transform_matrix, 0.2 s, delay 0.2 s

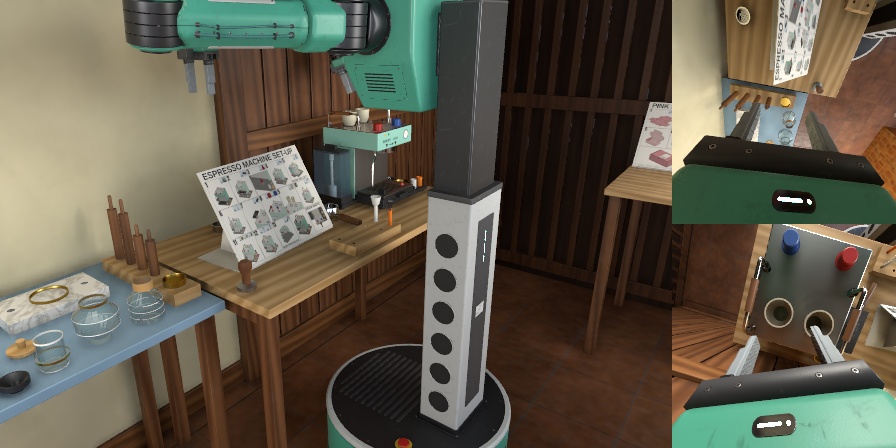R 570 -405 407, -30 -14 -94, -45 90 1, 73. L 455 360 488, 1 0 -100, -100 -1 -1, 64. Base. Camera -695 1197 628, 60 -71 -35, -77 -64 -2
right matrix: -0.842 -0.445 -0.305 0.570 -0.421 0.895 -0.144 -0.405 0.337 0.008 -0.941 0.407; gripper: 0.073
left matrix: 0.011 -1.000 0.007 0.455 -1.000 -0.011 -0.003 0.360 0.003 -0.007 -1.000 0.488; gripper: 0.064
base: 0.000 0.000 0.000

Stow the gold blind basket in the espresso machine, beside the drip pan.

right matrix: -0.492 -0.838 -0.235 0.608 -0.758 0.546 -0.357 -0.319 0.427 0.002 -0.904 0.423
left matrix: 0.011 -1.000 0.008 0.454 -1.000 -0.011 -0.003 0.360 0.003 -0.008 -1.000 0.489
base: 0.000 0.000 0.001
